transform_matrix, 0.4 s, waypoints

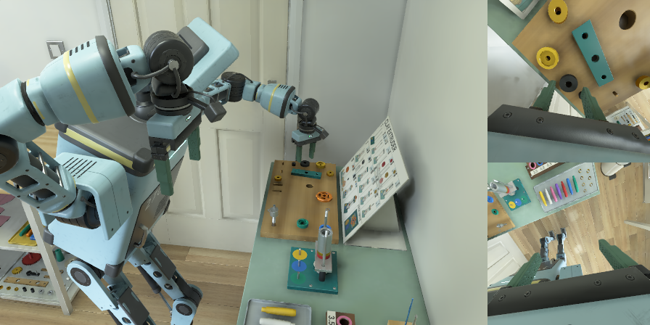R 328 -281 509, 0 0 -100, 0 -100 0, 110. L 426 578 63, -1 0 -100, -70 -71 1, 49. Base. Camera 633 -846 904, -27 81 -52, 95 30 -2
right matrix: 1.000 0.001 0.000 0.328 0.001 -1.000 0.001 -0.281 0.000 -0.001 -1.000 0.509; gripper: 0.110
left matrix: 0.710 -0.704 -0.006 0.426 -0.704 -0.710 -0.002 0.578 -0.003 0.005 -1.000 0.063; gripper: 0.049
base: 0.000 0.000 0.000

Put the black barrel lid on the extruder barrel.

left matrix: 0.711 -0.704 -0.006 0.426 -0.704 -0.711 -0.002 0.578 -0.003 0.005 -1.000 0.041
